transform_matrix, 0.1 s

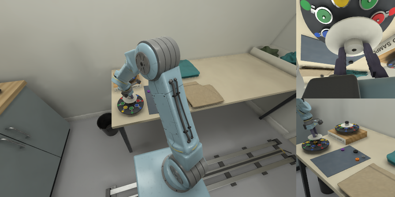R 525 169 108, 17 -20 -97, 77 64 0, 33. Camera 17 167 638, 65 -15 -74, -23 -97 0
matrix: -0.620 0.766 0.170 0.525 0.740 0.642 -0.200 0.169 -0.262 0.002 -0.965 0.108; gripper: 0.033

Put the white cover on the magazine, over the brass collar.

matrix: -0.620 0.766 0.169 0.523 0.740 0.643 -0.199 0.170 -0.261 0.002 -0.965 0.107; gripper: 0.000
